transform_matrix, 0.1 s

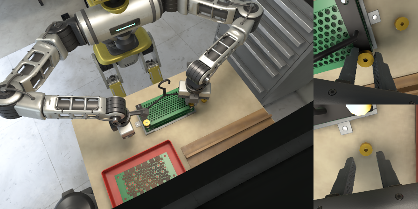R 397 -147 60, 0 0 -100, 100 -1 0, 35. L 410 131 78, 0 0 -100, 52 85 0, 24. Base. Camera 705 -120 850, -41 14 -90, 43 90 -5
right matrix: 0.005 1.000 -0.002 0.397 1.000 -0.005 -0.001 -0.147 -0.001 -0.002 -1.000 0.060; gripper: 0.035
left matrix: -0.851 0.525 0.005 0.410 0.525 0.851 -0.002 0.131 -0.005 0.001 -1.000 0.078; gripper: 0.024
base: 0.000 0.000 0.000

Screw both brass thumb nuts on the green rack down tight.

right matrix: 0.005 1.000 -0.002 0.397 1.000 -0.005 0.000 -0.147 0.000 -0.002 -1.000 0.060
left matrix: -0.847 0.532 0.004 0.409 0.532 0.847 -0.002 0.130 -0.005 0.001 -1.000 0.078; gripper: 0.034
